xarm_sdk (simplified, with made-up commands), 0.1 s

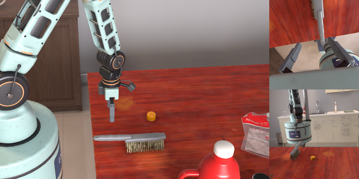R 359 154 164, 0 0 -100, 0 -100 0, 80. Camera 249 -995 1045, 14 82 -56, 99 -15 3
arm.set_servo_cartesian([359.2, 153.7, 164.2, -179.9, 0.2, 0.1])
arm.set_gripper_position(850)

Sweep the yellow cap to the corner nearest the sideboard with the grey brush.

arm.set_servo_cartesian([376.8, 121.4, 128.6, -180.0, 0.0, 0.0])
